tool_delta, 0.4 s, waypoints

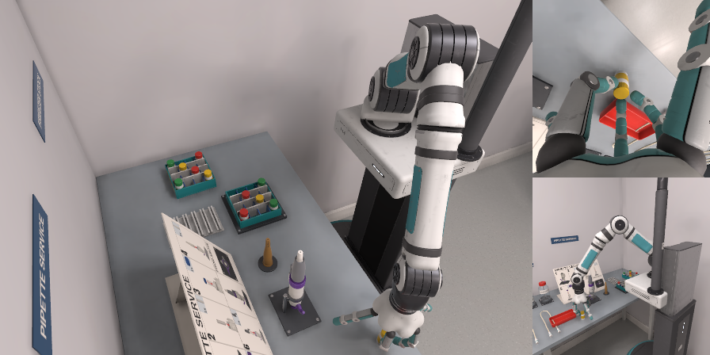R 283 887 374, 0 100 0, 14 0 -99, 28, tips 0 -21 147, 113 -37 129, 14 19 146, -13 18 146, -113 -36 129. Base. Camera 947, 0 71 71, 100 0 0

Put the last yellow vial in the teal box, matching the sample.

R500500499500500500479t500505500i500500500m497496500r503496500l500500500 B500500500
